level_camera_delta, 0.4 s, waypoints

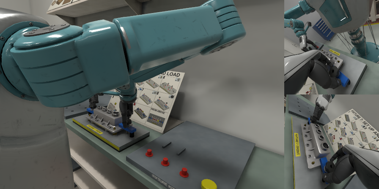R -53 276 613, 0 100 -1, 11 1 99, 28, tips 15 17 124, 16 77 125, 7 43 74. L -240 273 787, -1 100 0, -49 -1 87, 29, tips 16 -16 125, 15 -77 126, 6 -43 74. Base. Camera 355, 1 25 97, 100 -4 0

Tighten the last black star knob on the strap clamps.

R501499501500443501501t500500500i500500500m500500500 L500500499499445499501t500501500i500501500m500500500 B500500500
